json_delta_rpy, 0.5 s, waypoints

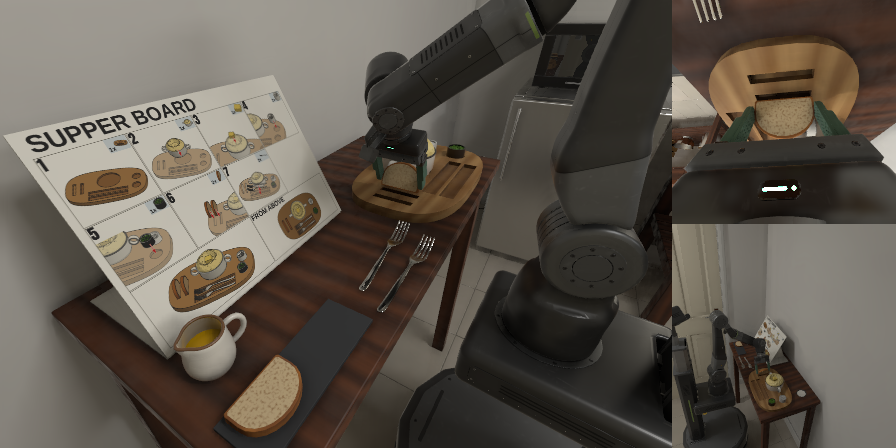R 398 -78 60, 2 -40 -92, 100 4 1, 85. Base. Camera 122 530 365, 50 -67 -54, -81 -59 -2

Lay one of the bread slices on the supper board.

{"arm": {"position": {"x": 0.3, "y": 0.7, "z": -6.9}, "grip": 0.72}}
